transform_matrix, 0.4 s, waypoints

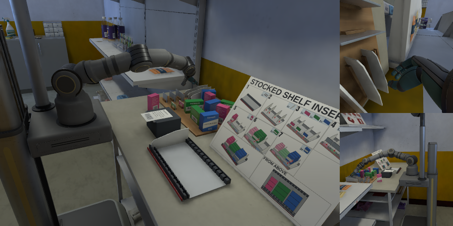R 709 172 90, 72 0 -69, -1 100 0, 13, tips 13 26 104, 18 52 105, 3 52 105. Base. Camera 45 -867 495, 40 81 -44, 90 -43 3
matrix: -0.694 -0.009 0.720 0.709 -0.009 1.000 0.004 0.172 -0.720 -0.004 -0.694 0.090; gripper: 0.013; thumb: 0.013 0.026 0.104; index: 0.018 0.052 0.105; middle: 0.003 0.052 0.105
base: 0.000 0.000 0.000

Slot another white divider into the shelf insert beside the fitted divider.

matrix: -0.692 0.000 0.722 0.709 0.003 1.000 0.003 0.172 -0.722 0.004 -0.692 0.066; gripper: 0.014; thumb: 0.012 0.026 0.105; middle: 0.003 0.053 0.105
